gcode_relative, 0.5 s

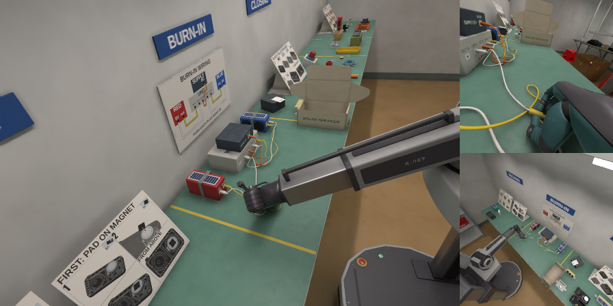R 653 -40 -4, 34 -29 -89, -65 -76 0, 0, tips 18 37 103, 19 58 104, 6 33 76, -8 29 70, -16 30 60. Base. Camera 494 674 785, 29 -76 -58, -96 -25 -15

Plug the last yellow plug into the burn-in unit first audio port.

G91 G1 X0.0 Y-0.2 Z20.3 A0.0 B0.0 C0.0 S0.1
M100 (thumb) 0.0 0.6 0.1
M100 (index) -0.1 0.4 0.5
M100 (middle) 0.1 -0.4 -3.7
M100 (ring) 0.2 -0.5 -3.2
M100 (little) -0.6 1.1 -2.4
